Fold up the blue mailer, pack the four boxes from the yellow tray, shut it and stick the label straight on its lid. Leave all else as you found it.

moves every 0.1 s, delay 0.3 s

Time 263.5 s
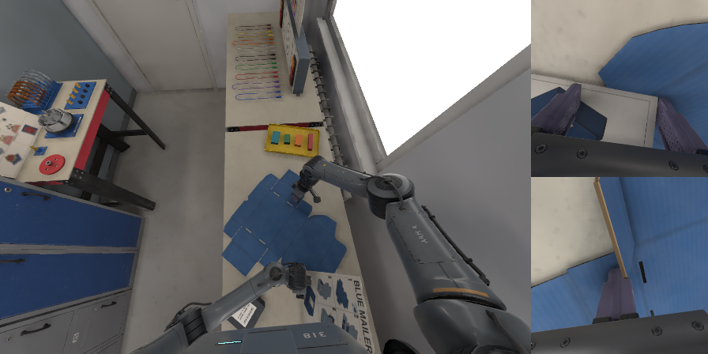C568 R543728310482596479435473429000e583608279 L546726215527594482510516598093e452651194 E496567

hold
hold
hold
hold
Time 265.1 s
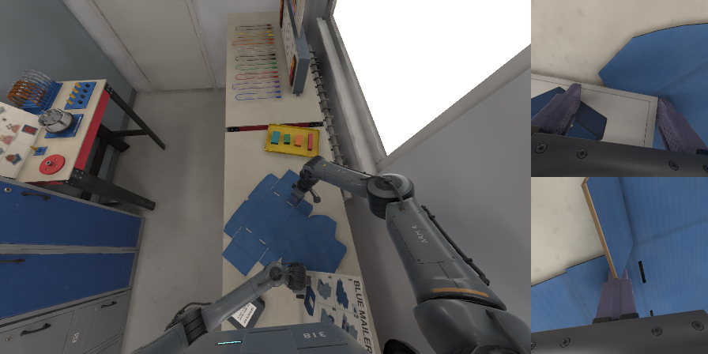C568 R542728309482596479435473429000e583608279 L546726215527594482510516598093e452651194 E496567

hold
hold
hold
hold
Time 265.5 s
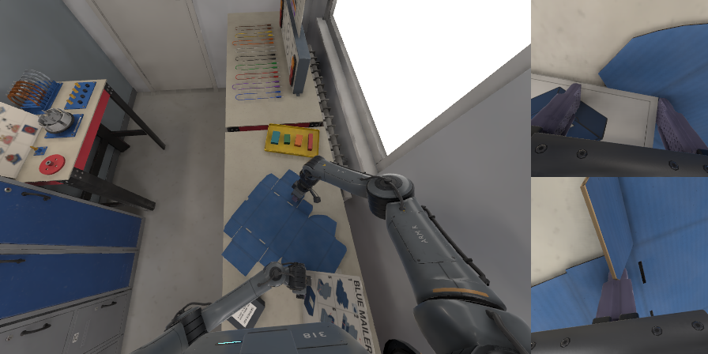C568 R543728309482596479435473429000e583608279 L546726215527594482510516598093e452651194 E496567

hold
hold
hold
hold
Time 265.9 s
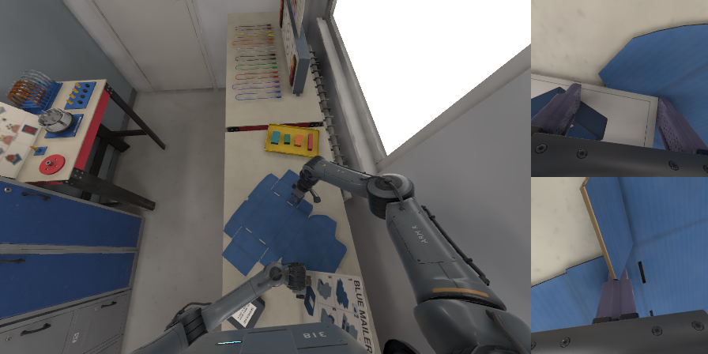C568 R543728309482596479435473429000e583608279 L546726215527594482510516598093e452651194 E496567

hold
hold
hold
hold
